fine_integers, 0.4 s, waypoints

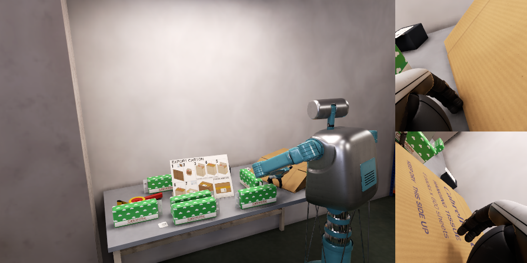R 475 -480 919, 38 9 -92, 65 69 33, 69, tips 16 5 125, 21 89 126, 4 90 125. L 470 -27 779, 2 -38 -93, -100 -7 1, 57, tips 7 -13 123, 16 -86 125, 4 -83 125. Base. Camera -696 1517 1607, 79 -57 -21, -59 -80 -5
47453,-48014,91892,10793,25802,3295,6939,1613,511,12463,2108,8935,12558,418,8967,12537,46989,-2718,77889,20767,-19432,4019,5706,676,-1266,12330,1595,-8598,12488,360,-8346,12455,0,0,0

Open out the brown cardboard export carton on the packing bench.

47358,-47351,92101,11062,25796,3589,4108,3466,2807,12188,2105,8954,12557,412,8978,12536,46468,-4625,78264,20132,-19431,4364,5820,1488,-1054,12387,2050,-8285,12565,414,-8365,12539,-1,2,0
